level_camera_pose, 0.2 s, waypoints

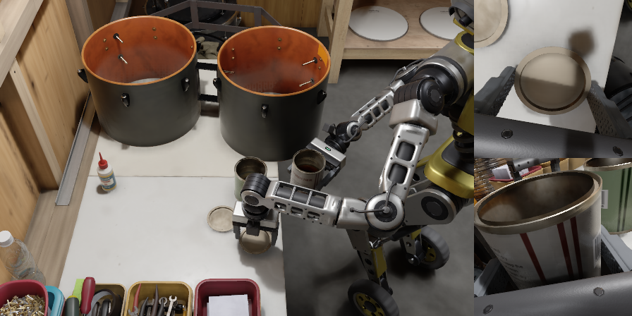R 194 1105 908, -68 18 -72, -73 0 69, 89. L 50 1129 726, 3 100 2, 98 -2 -21, 85. Camera 1164, 0 75 66, 100 0 0
R548776477432518428427500569089 L513782432503600502598498479085

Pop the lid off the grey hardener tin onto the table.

R548776477432517428427500569079 L511786431502600502598499480070
